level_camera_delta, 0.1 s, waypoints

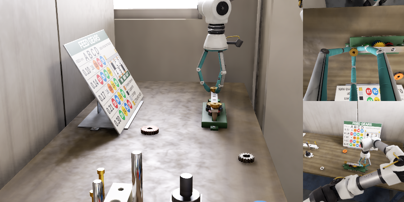R 226 356 1366, 0 100 0, -64 0 -77, 24, tips 0 -17 199, 17 9 199, -15 10 199. Base. Camera 1324, 0 28 96, 100 1 0

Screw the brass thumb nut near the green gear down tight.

R500499499499515501486t500510497i486493495m513492495 B500501500
